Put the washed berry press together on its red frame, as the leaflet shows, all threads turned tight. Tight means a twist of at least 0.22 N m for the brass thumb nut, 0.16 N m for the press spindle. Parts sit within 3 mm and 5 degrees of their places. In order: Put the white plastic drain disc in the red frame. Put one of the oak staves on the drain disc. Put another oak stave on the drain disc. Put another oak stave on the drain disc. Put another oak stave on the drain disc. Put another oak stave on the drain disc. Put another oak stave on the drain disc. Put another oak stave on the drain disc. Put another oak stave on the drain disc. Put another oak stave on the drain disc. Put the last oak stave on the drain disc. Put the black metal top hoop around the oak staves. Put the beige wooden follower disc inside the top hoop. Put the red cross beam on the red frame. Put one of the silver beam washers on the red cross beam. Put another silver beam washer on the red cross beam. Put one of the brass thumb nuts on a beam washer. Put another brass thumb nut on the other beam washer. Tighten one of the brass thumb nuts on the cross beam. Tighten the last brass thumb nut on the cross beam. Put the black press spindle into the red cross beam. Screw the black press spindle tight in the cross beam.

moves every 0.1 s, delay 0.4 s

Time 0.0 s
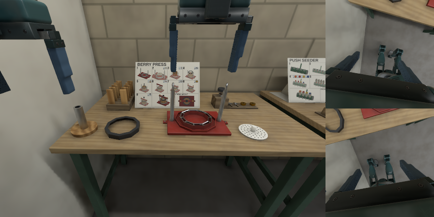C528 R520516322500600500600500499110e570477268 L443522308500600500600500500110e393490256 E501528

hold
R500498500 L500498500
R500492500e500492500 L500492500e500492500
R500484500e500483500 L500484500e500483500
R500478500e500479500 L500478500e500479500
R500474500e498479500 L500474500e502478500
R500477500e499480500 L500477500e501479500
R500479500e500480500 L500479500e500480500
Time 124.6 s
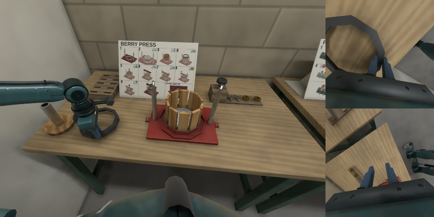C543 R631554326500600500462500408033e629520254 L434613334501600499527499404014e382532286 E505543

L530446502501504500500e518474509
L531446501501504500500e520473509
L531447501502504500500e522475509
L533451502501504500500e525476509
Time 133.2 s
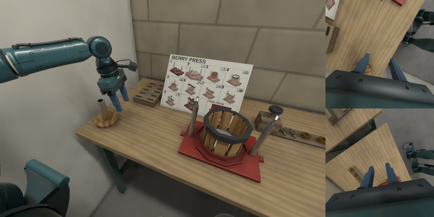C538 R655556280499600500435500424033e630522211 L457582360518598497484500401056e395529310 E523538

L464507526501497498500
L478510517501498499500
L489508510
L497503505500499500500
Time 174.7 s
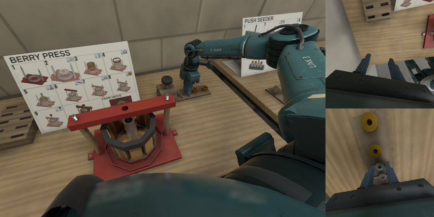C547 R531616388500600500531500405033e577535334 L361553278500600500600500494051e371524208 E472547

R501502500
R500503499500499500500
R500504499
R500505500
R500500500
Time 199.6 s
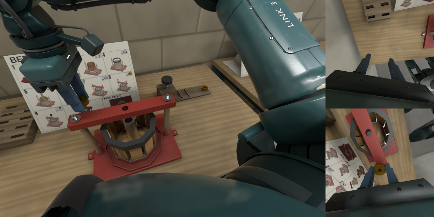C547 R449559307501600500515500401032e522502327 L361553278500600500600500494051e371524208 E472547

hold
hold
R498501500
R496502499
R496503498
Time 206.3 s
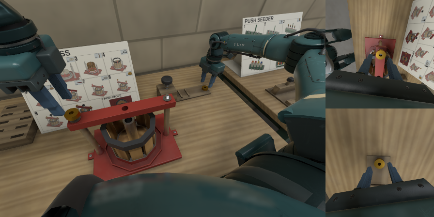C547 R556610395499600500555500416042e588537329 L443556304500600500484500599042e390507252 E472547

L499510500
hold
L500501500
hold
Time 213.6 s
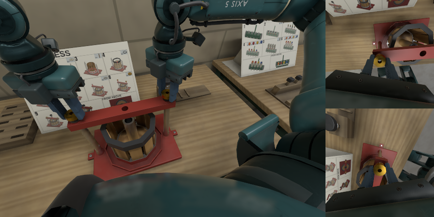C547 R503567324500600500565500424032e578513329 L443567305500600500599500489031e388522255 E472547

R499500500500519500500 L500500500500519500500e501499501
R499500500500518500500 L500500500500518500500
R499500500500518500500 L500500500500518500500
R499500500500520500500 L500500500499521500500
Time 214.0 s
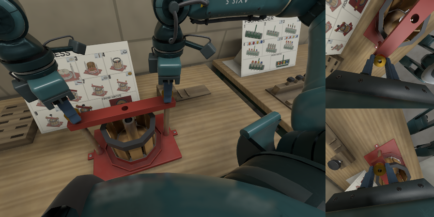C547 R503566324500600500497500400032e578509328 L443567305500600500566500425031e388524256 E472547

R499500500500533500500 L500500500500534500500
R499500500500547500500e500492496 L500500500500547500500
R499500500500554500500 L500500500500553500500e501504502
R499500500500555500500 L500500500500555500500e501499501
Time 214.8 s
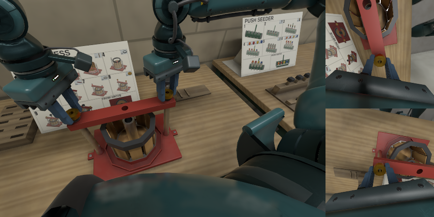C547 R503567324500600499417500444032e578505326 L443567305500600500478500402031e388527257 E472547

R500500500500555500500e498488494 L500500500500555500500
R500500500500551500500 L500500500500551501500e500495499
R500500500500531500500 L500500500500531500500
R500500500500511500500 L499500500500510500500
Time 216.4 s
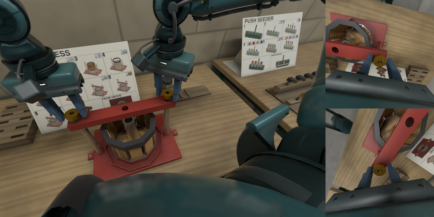C547 R503567324500600499407500536040e577501324 L443567305500600500407500463041e388523256 E472547

R500500500500445501500 L500500499500445500500
R500500500500445501500e501507502 L500500500500445500500e501491498
R500500500500445500500 L500500500500445500500
R500500499500445500500 L500499500500445500500
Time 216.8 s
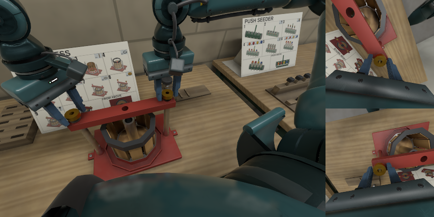C547 R503567324500600499411500454040e578505326 L443567305500600500467500406041e388520255 E472547

R500500500500445500500e500507503 L500500500500445500500e503490498
R500500500500445500500 L500500500500445500500
R500500500500445500500 L500500500500445500500
R500500500500445500500e500506502 L500500500500444500500e503489497
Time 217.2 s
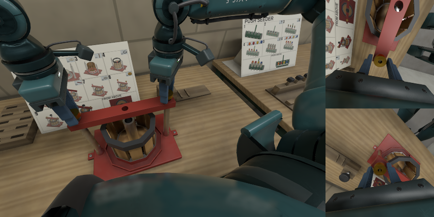C547 R503567324500600499476499403040e578509328 L443567305500600500549500413041e388516254 E472547

R500501500500445500500 L500500500500445500500
R500500499500445500500 L500500500500445500500
R500500500500445500500e500505502 L500500500500445500500e503489497
R500500500500445500500 L500500500500445500500
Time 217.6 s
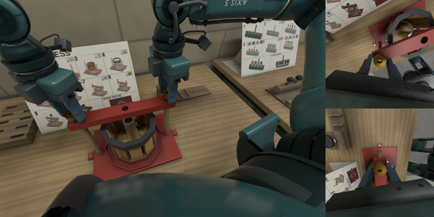C547 R503567324500600500557500418040e578513330 L443567305500600500598500479041e389512253 E472547

R501500500500445500500 L500500500500445500500
R500500500500445500500e500505502 L500500500500445500500e505487497
R500500500500445500500 L500499500500445501500
R500500500500449500500 L500499500501449501500
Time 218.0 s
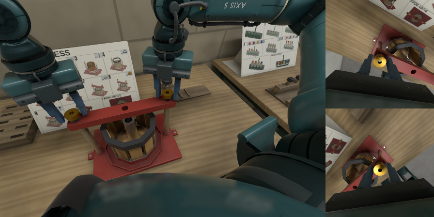C547 R502567324500600500599500488040e578515330 L443567305500600500580500559041e391507252 E472547

R500501500500468500500 L500500500501468500500
R500500500
hold
hold
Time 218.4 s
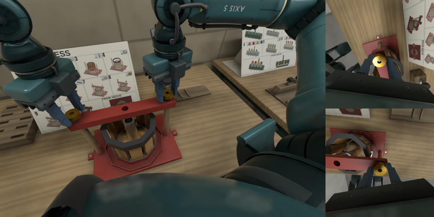C547 R503567324500600500575500567040e578518331 L443567305500600499509501600041e393502251 E472547

R500500500500501500479 L500500500500501500478
R500500500500506500500 L500500500500506500500
R500500500500525500500e500494498 L500500500500525500500e499504501
R500500500500544500500 L500500501500544500500
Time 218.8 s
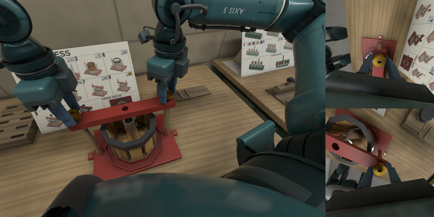C547 R503567324500600500553500585040e578519332 L443567305500600500481500598041e393500250 E472547

R500500500500553500500 L500500500500553500500
R499500500499555500500e500493498 L500500500499555500500e496511503
R499500500500555500500 L500500500499555500500
R499500500500554500500 L500500500499554500500
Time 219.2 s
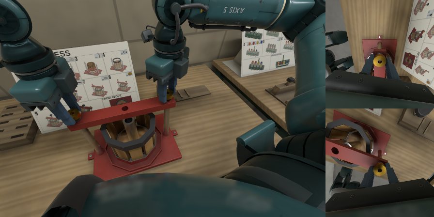C547 R503567324500600500567500574033e578518331 L443567305500600500498500600033e393501250 E472547

R499500500500554500500e500493498 L500500500499555500500e497510503
R499500500500555500500 L500500500499555500500
R499500500500555500500 L500500500499555500500
R499500500500555500500e500492497 L500500500499555500500e499508503
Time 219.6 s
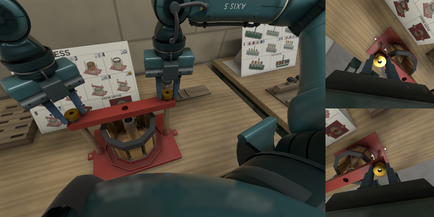C547 R503567324500600500600500501033e578515330 L443567305500600500572500569033e391506251 E472547

R499500500500555500500 L500500500500554500500
R499500500500555500500 L500500500500554500500
R499500500500554500500e500491497 L500500500500555500500e499508503
R499500500500554500500 L499500500500555500500
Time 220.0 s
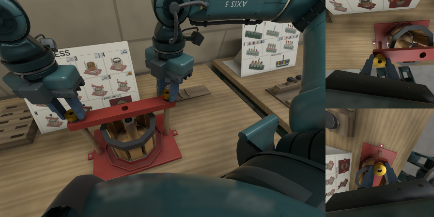C547 R503567324500600500568500426033e578513330 L443567305500600500600500492033e389512253 E472547

R499500500500555500500 L499500500500555500500
R499500500500555500500e499491496 L499500500500555500500e500507502
R499500500500555500500 L499500500500555500500
R499500500500555500500 L499500500500554500500
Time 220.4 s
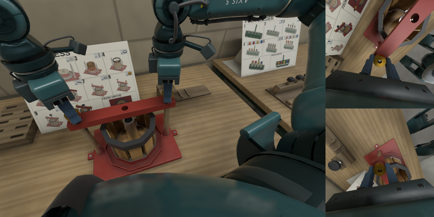C547 R503567324500600500490500400033e578509328 L443567305500600500561500421033e388515254 E472547

R499500500500554500500e499490496 L499500500500554500500e500505502
R499500500500554500500 L499500501500555500500
R499500500500555500500 L499500501500555500500
R499500500500555500500e499490494 L499500501500555500500e500506503
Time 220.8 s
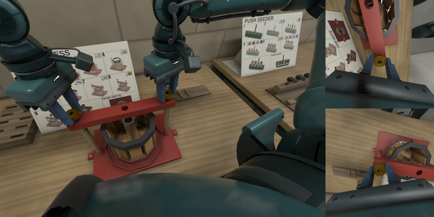C547 R503567324500600500419500441033e578506327 L443567305500600500481500402033e388519255 E472547

R499500500500555500500 L499500501500555500500
R499500500500551500500 L499500501500551500500
R499500500500531500500 L499500501500531500500
R499500500500510500500 L500500501500510501500
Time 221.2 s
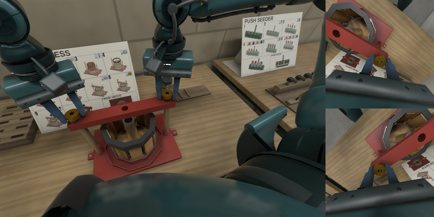C547 R503567324500600500402500521033e577502325 L443567305500600500414500448033e388523256 E472547

hold
R499500500500500500500 L500500501500500500500
hold
hold
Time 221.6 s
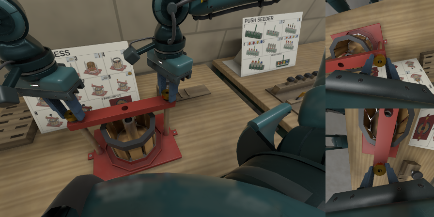C547 R503567324500600500438500578033e577499323 L443567305500600500401500515033e388525256 E472547

L500500500500500500500
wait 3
R499500500500498500510 L500500501500499500510
R499500500500494500507 L500500501500494500507
R500500500500475500500 L500500500500475500500
R501500500500455500500 L500500500500455501500
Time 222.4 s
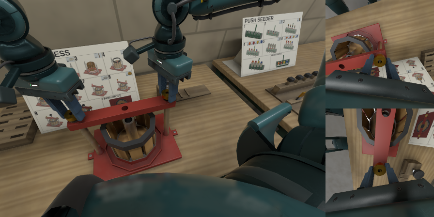C547 R503567324500600500439500580033e577498323 L443567305500600500401500516033e388525256 E472547

R501500500500446500500 L500500500500446501500e501492499
R500501501500445500500 L500500500500445500500
R500501501500445500500e500508504 L500500500500445500500
R499500500500445500500 L500500500500445500500
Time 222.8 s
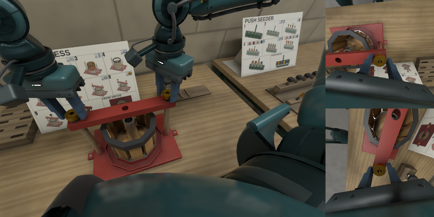C547 R503567324500600500420500560040e577500324 L443567305500600500401500489040e388525256 E472547

R500499500500445500500 L500500500500445500500e500491497
R500500500500445500500 L500500500501445500500
R500500500500445500500e500507503 L500500500501445500500
R500500500500445500500 L500500500500445500500
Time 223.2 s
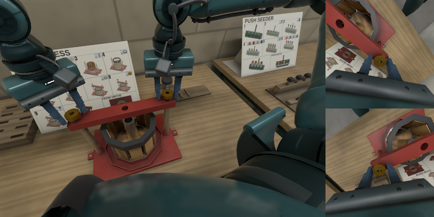C547 R503567324500600500402500480040e578504326 L443567305500600500442499419040e388522256 E472547

R500500500500445500500 L500500500500445500500
R500500500500445500500e500506503 L500500500500445500500e502490498
R500500499500445500500 L500500500500445500500
R500500499500445500500 L500500499500445500500
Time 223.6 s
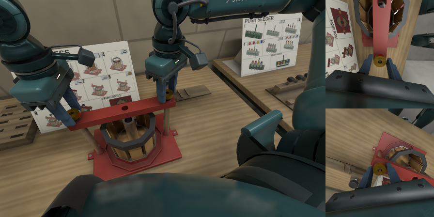C547 R502567324500600500450500413040e578508328 L443567305500600500523500403040e388519255 E472547

R500501500499445500500e500506502 L500500500500445500500e502490497
R500500500499445500500 L500500500500445500500
R500499500500445500500 L500499500500445500500
R500500500500445500500e500507503 L500500500501445500500
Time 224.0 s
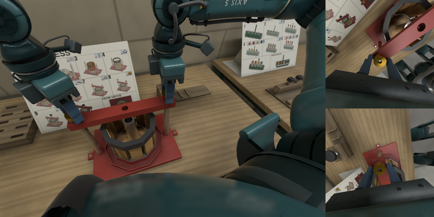C547 R503567324500600500532500405040e578511329 L443567305500600500588500453040e389515254 E472547

R500501500500445501500 L500500500500445500500
R500500500500445500500e501505501 L500500500500445500500e504487498
R500500500500445500500 L500500500500445500500
R500500500500445500500 L500500500501445500500
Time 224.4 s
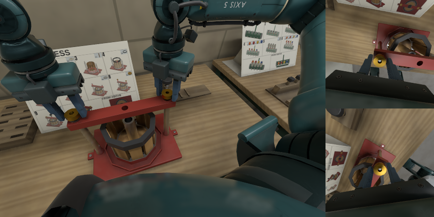C547 R502567324500600499592500461040e578514330 L443567305500600500594500535040e390511253 E472547

R500500500500445500500e500505501 L500500500501445500500e505488497
R501500500500449500500 L501499500500449500500
R500500500500469500500 L500500500500468500500
R500500500500489500500 L499500500500489500500
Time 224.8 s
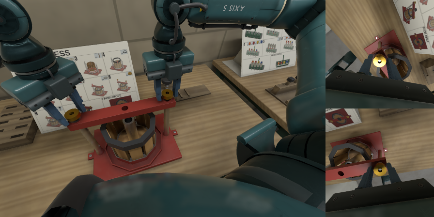C547 R502567324500600499590500543040e577517331 L443567305500600500536500593040e391506252 E472547

hold
R500500500
R500500500500501500479 L500500500500500500479
R500500500500502500500 L500500500500501500500
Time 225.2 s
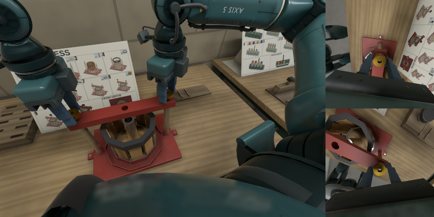C547 R503567324500600499550501587040e577519332 L443567305500600500477500597040e393502250 E472547

R500500500500506500500 L500500500500506500500
R500500500500524500500 L500500501500525500500
R500500500500544500500e500493498 L500500501500545500500e497508503
R500500500500553500500 L500500500500553500500
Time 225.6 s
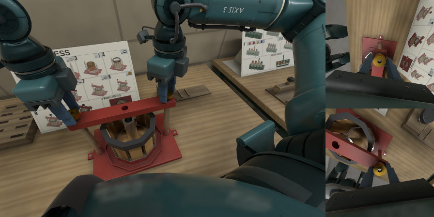C547 R503567324500600499550501587033e577519332 L443567305500600500477500597034e393502250 E472547

R499500500500555500500 L500500500500555500500
R499500499500555500500e500493498 L500500500500555500500e497511503
R499500499500552500500 L500500500499552500500
R499500499500539500500 L500500500499539500500
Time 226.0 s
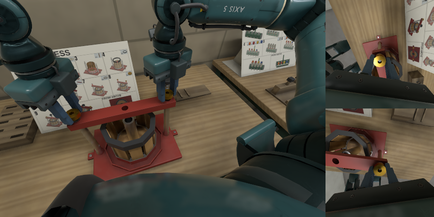C547 R503567324500600499584500555032e578518331 L443567305500600500524500597031e392504251 E472547

R499500500500525500500 L500500500500525500500
R499500499500519500500 L500500500499519500500
R499500499500518500500e500495499 L500500500499518500500e500501501
R499500499500518500500 L500500500500518500500
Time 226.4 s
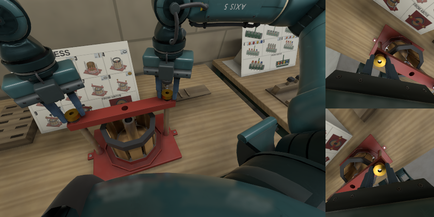C547 R503567324500600500598500479032e578516330 L443567305500600500586500551031e390509252 E472547

R499500499500521500500 L500500500500521500500
R499500500499533500500 L500500500499534500500
R499500500499547500500e500493497 L500500500499547500500e499507502
R499500500500553500500 L500500500499553500500
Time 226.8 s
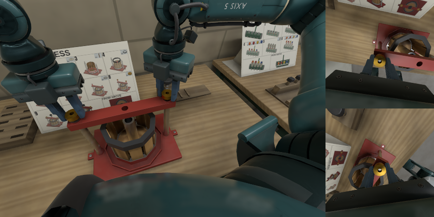C547 R503567324500600500587500450032e578515330 L443567305500600500597500523031e389511253 E472547

R499500500500555500500 L500500500499554500500
R499500500500555500500e499492498 L499500500499555500500e499507502
R499500500500555500500 L499500500499555500500
R499500500500555500500 L499500500499554500500
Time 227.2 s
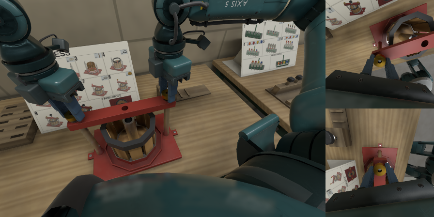C547 R503567324500600500545500411032e578512329 L443567305500600500594500465031e389514253 E472547

R499500500500554500500e499491496 L499500500499555500500e500507502
R499500500500554500500 L499500500499555500500
R499500500500555500500 L499500500499555501500
R499500500500555500500e499491496 L499500501499555501500e501505503
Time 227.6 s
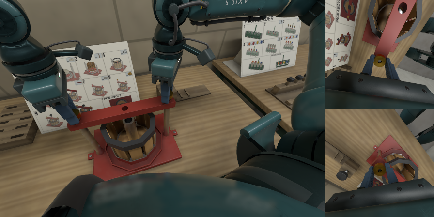C547 R503567324500600500463500407032e578510328 L443567305500600500537500407031e388518254 E472547

R499500500500555500500 L499500501499554501500
R499500500500555500500 L499500501500554501500
R499500500500552500500e498489495 L499500501500552501500e501504502
R499500500500539500500 L499500501500539501500
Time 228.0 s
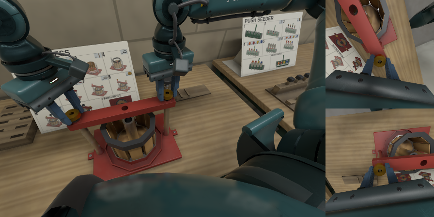C547 R503567324500600500406500466032e578506327 L443567305500600500455500411031e388522255 E472547

R499500500500525500500 L499500501500526501500
R499500500500519500500 L499500501500520501500
R499500500500518500500 L499500501500518501500
R499500500500518500500 L500500501500518501500
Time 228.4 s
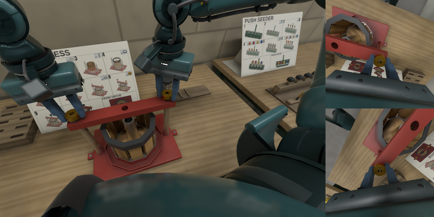C547 R503567324500600500410500543032e577502325 L443567305500600500405500469031e388524256 E472547

R499500500500516500500 L500500501500516501500
R499500500500510500500 L500500501500510501500
hold
hold
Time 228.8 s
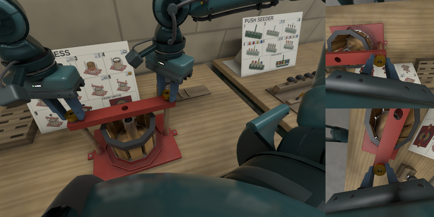C547 R503567324500600500427500568032e577500324 L443567305500600500400500500031e388526256 E472547

R499500500500499500510 L500500501500499501510
R499500500500494500508 L500500501500494501500
R499500500500474500500e500503502 L500500500500475500500e500493499
R500500500500454500500 L500500500500455500500
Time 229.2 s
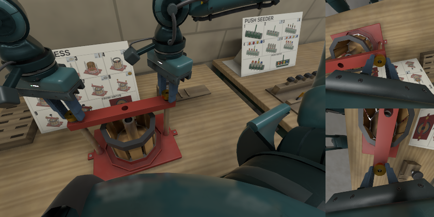C547 R503567324500600500436500577032e577500324 L443567305500600500401500512031e388526257 E472547

R501500500500446500500 L500500500500446501500
R500500501500445500500e501509504 L500500500500445500500
R500500501500445500500 L500500500500445500500e499493497
R500500500500445500500 L500500500500445500500
